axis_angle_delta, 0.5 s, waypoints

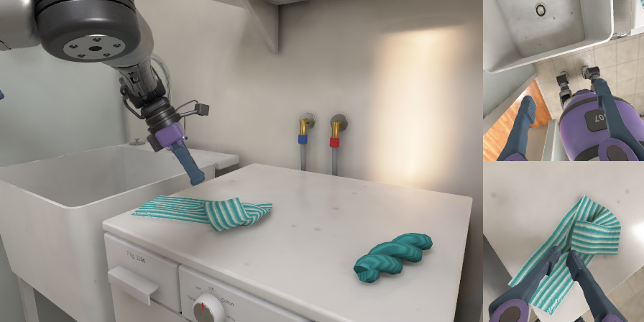R 595 -319 74, 30 -33 -90, -71 -70 1, 12. L 375 93 252, 0 0 -100, 0 -100 0, 100. Camera 107 -800 273, 78 58 -24, 59 -81 -2

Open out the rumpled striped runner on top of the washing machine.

right position: 1.2 2.4 -1.0; rotation: 0.02 0.08 -1.00 20.8
left position: 0.0 0.0 0.0; rotation: -0.81 0.58 0.02 0.1
